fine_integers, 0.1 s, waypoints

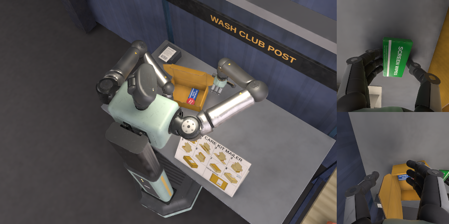R 532 -184 180, 11 13 -99, -99 4 -11, 64, tips 0 -42 145, 23 39 147, 0 40 147, -23 39 146. L 281 6 21, -1 -15 -99, 100 -10 0, 51, tips 0 40 145, 23 -29 146, 0 -29 146, -23 -30 147. Base. Camera -398 -545 1864, 34 30 -89, 48 -87 -11
53249,-18410,18000,-20624,21361,273,6373,0,-4184,14523,2303,3891,14687,0,3959,14684,-2303,3934,14626,28069,624,2129,22471,20368,-1709,5137,0,3964,14501,2303,-2894,14610,0,-2942,14631,-2303,-2970,14665,0,0,0

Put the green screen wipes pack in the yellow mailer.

60518,-19712,19685,-24238,16416,-354,6382,0,-4266,14522,2303,3926,14689,0,4010,14685,-2303,3968,14629,28065,697,2018,22353,20454,-1696,3693,0,3119,14429,2303,-2523,14591,0,-2563,14593,-2303,-2488,14600,-12,16,4
